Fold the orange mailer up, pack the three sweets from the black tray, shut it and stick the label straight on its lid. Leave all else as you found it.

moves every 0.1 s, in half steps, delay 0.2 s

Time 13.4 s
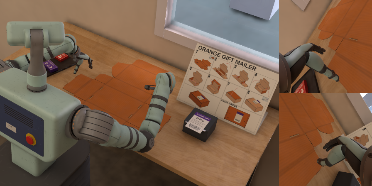C541 R546815592495599485530516594040t513514604i518566605m504567605e521795512 L446815649492599493427490433080t513510603i518411604m503411605e368785605

R499530498t500499500 L499530496
R499520498 L499520496
R499510498 L499510498
hold
L501498498
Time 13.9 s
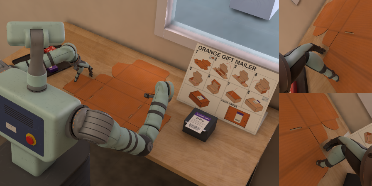C541 R547826592495599485529516594044t512511604i518568605m504568605e520798510 L447826649492599492427489433080t513510603i518411604m503411605e369789601

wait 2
R500500500 L500500500
R501502502 L501502502
R502504501 L501504502
L501504502499500502500m500498500
hold
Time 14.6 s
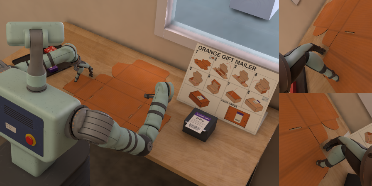C541 R547826592495599485530515594043t512511604i518566605m504568605e520797510 L447826649493599493426490433080t513510603i518411604m504412605e369790601

R500502500498500499500 L500502500m500496500
Ri500502500 Lm499496500
Lm499495500 B495500500
R501502498 B483500500
Ri500503501 Lm499495500 B468500500
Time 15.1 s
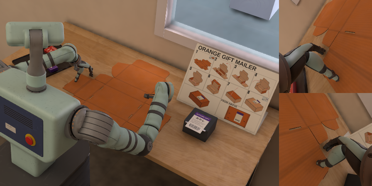C541 R547826593496599486530515594043t512511604i518566605m504568605e520797510 L447826649493600493426490433080t513510603i518411604m504413605e370790601

Lm501500501 B456500500
Ri501495501 Lm502507503 B448500501
Ri501493500 Lm502509503 B444500501
Ri500493500 Lm501509502 B445500500
Ri500493500 Lm500508501 B451499500
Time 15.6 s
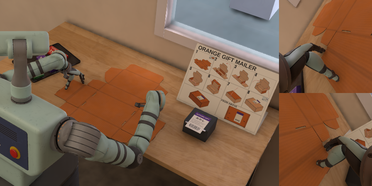C541 R535826574496599486530514594047t512511604i518573606m503568605e510798494 L435826631493600493427490433080t513511603i518410604m503404604e359790585

B461499500
Ri500496500 Li500501500m500505501 B474500500
Ri500497500
hold
Ri500499499 Li500499500
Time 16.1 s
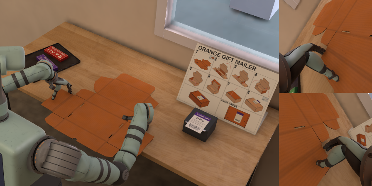C541 R524826556496599486530515594043t512511604i518566606m503568605e497797474 L424826612493599493427490433080t513510603i518412604m503412606e347790566

Ri500503500 Lm500499500
Ri500506501m500502501 Lm499495500
Ri500507501 Lm499493500
Ri500507500m500502501 Lm499493500
Ri500507500 Lm499493500
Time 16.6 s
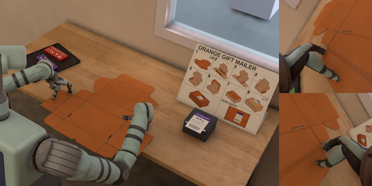C541 R524826557496599485529515594041t512511604i518563605m504567605e497797474 L424826613493600493427490433080t513510603i518411604m504416606e347790565

Ri500507500 Lm498492499
Ri500506501m499501501
R500492500500500500500 L502492499500500500500m499493499
R495458496 L507462496500502500500m499494499
R483426493504496499500i500502500 L515434490500506500500m501500500
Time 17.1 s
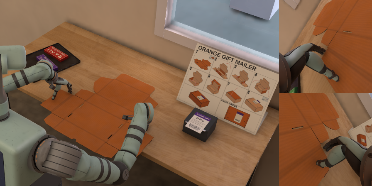C541 R524826557496599485529515594044t512511604i518568605m503568605e497797474 L424826613493600493427490433080t513511603i518411604m503410605e347790565

R460438480515490500500i500498499 L531448474501518498500m501503500
R436470469523484499500i500497499m501499499 L547480460501528496500m501504501
R425488463527480500500i500497500 L559496455502530494500
R423496463529478500500 L563502456502532494500
R423498465529478500500 L563504456502532494500
